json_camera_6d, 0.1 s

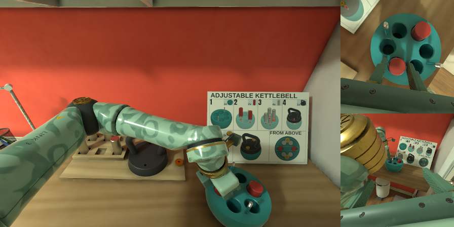R 322 300 -74, -23 -33 91, 89 -45 6, 110. L 149 208 414, 39 70 60, 37 48 -80, 44. Base. Head 22 31. Camera 500, 0 -86 -52
{"right": {"position": [0.322, 0.300, -0.074], "rotation": [-0.391, -0.829, -0.400, 0.891, -0.449, 0.059], "gripper": 0.110}, "left": {"position": [0.149, 0.208, 0.414], "rotation": [0.844, -0.531, 0.079, 0.374, 0.476, -0.796], "gripper": 0.044}, "base": [0.000, 0.000, 0.000], "head": [0.381, 0.544]}

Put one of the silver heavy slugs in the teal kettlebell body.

{"right": {"position": [0.322, 0.300, -0.074], "rotation": [-0.392, -0.829, -0.400, 0.891, -0.450, 0.059], "gripper": 0.110}, "left": {"position": [0.147, 0.182, 0.400], "rotation": [0.842, -0.534, 0.081, 0.378, 0.475, -0.794], "gripper": 0.044}, "base": [0.000, 0.000, 0.000], "head": [0.380, 0.545]}
